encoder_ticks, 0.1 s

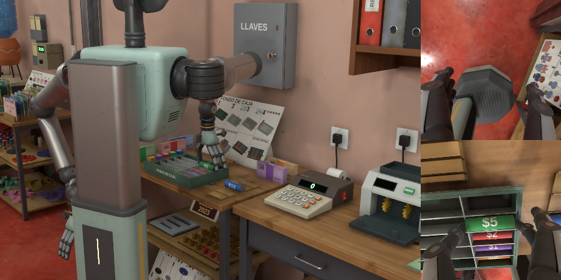R joints 94 2 -119 78 -63 9 -82, 536 9 865, 0 -1 -100, -35 -94 1, 81, tips 0 -51 145, 23 78 145, 0 48 147, -23 77 145. L joints 32 62 -121 99 -5 -32 -88, 134 371 573, 0 0 -100, 97 -25 0, 126, tips 0 76 145, 23 -74 147, 0 -74 147, -23 -74 147. Torso joints 777. Base. Camera -1241 -950 1518, 85 45 -26, 47 -88 0
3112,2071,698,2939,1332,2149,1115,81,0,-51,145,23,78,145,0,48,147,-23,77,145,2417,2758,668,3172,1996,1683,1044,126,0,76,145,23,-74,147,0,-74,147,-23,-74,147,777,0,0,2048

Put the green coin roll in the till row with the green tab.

3112,2071,699,2939,1331,2150,1115,81,0,-52,145,23,79,145,0,49,147,-23,78,145,2417,2758,668,3172,1996,1683,1044,126,0,76,145,23,-74,147,0,-74,147,-23,-74,147,777,0,0,2048
